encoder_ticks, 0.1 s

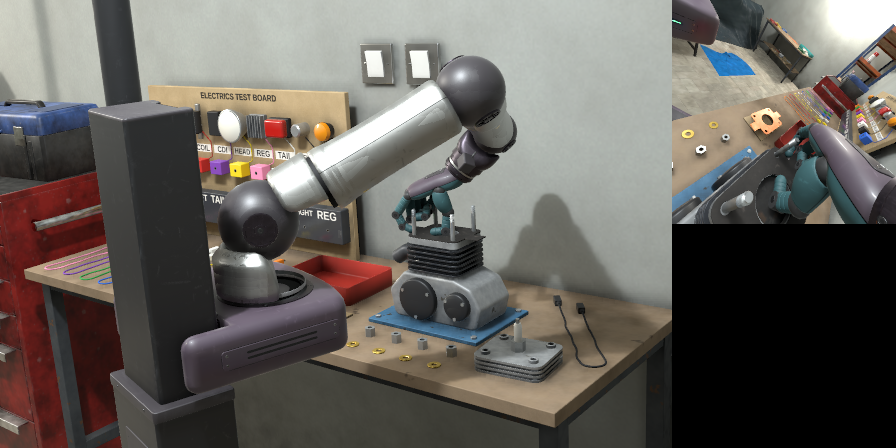R joints 25 63 63 81 -11 73 -101, 488 190 959, -8 10 -99, -62 78 13, 17, tips 17 24 107, 17 68 108, 6 44 65, -9 41 58, -21 40 53. Torso joints 696. Base. Camera -523 -1169 1451, 50 82 -26, 84 -54 -7
2337,2770,2759,2966,1926,2880,898,17,17,24,107,17,68,108,6,44,65,-9,41,58,-21,40,53,696,0,0,2048

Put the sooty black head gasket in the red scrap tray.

2340,2765,2762,2964,1929,2888,899,2,17,28,104,19,59,105,6,45,63,-10,42,56,-21,41,52,696,0,0,2048
